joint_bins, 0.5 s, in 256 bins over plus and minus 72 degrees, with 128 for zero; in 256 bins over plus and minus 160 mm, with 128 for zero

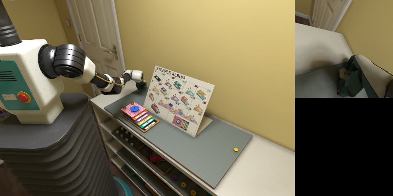R joints 39 7 42 12 -44 -10, 629 -298 810, 0 0 -100, 100 3 0, 23, tips 16 20 106, 17 73 107, 6 43 74, -10 40 66, -21 39 59. Torso joints 440. Base. Camera -567 -550 1558, 82 14 -56, 11 -99 -8

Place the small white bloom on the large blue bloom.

128 128 127 128 129 128 50 129 132 128 129 123 128 128 128 128 128 128 128 128 128 128 128 128 128 128
